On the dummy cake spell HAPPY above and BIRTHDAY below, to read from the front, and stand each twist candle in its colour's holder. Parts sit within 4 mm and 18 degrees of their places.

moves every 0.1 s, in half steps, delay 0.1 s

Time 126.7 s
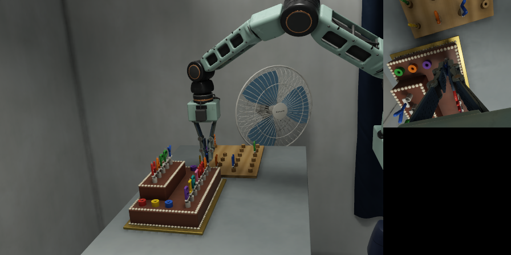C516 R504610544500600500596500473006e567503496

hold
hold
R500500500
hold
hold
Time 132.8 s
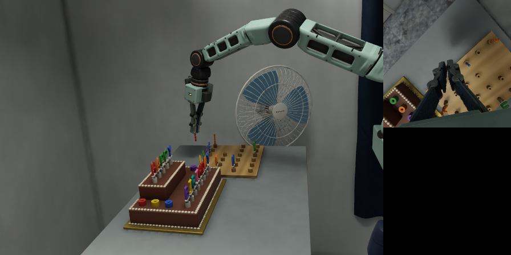C516 R493602601483597518570499572005e569513533

R437490409
R441488410500498500500
R447488407500496502500
R446486403500496502500
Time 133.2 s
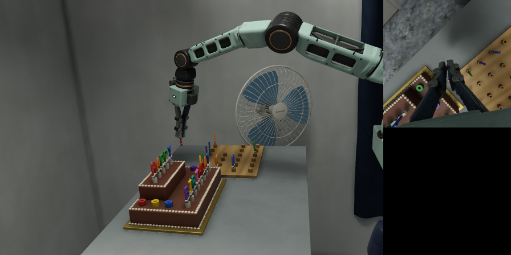C516 R479599581482597517568499573005e564515522

R450486403500496500500
R454488402
R458490401498496500500
R462488401
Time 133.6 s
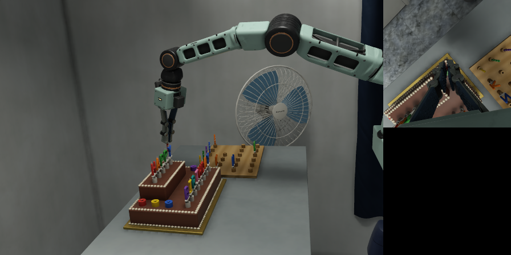C516 R468596557481597517566500575005e560517510

R464488398500496502500
R467488396500496500500
R471488393500496500500
R473488395
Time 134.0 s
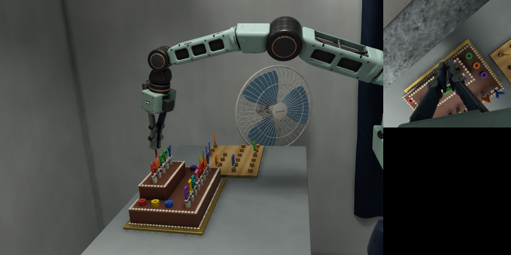C516 R461593537481597516564500577005e559518503

R478488396500498500500
R481488394498496500500
R485494391498496500500
R487502393500496500500
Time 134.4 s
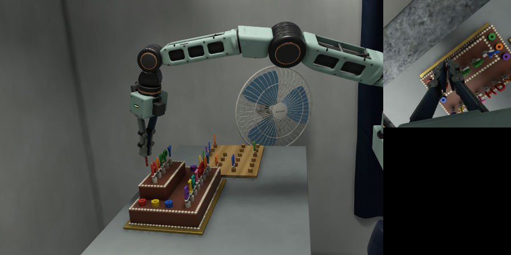C516 R456591514480597516562500578005e558521493

R490518400
R493536414
R495550442498498500500
R497554470
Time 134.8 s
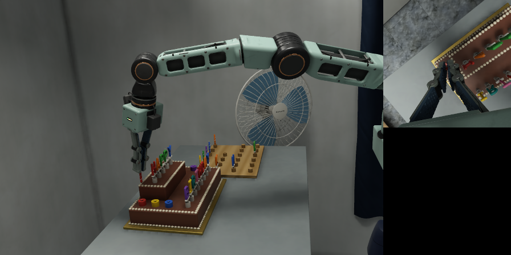C516 R455596494480597516561500579005e557527485

R500546486
R501534496
R500518500
hold
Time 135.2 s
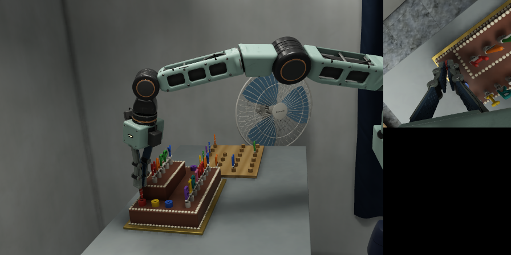C516 R455605491480597515561500580005e556530482

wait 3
R500500500
R500502498
R498506498
R498510498
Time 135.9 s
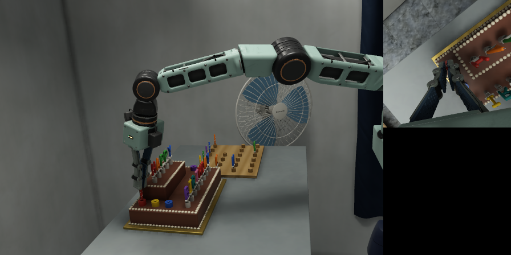C516 R454606491480597515561500580005e556530482

R500512500
R502512500
R500510500
R500512500
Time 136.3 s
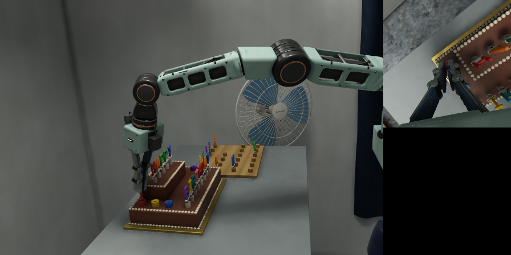C516 R454608491479597515561501580005e556531482

R500514500500500500500
R500514500e502506488
R500514500e500508490
Re502504498
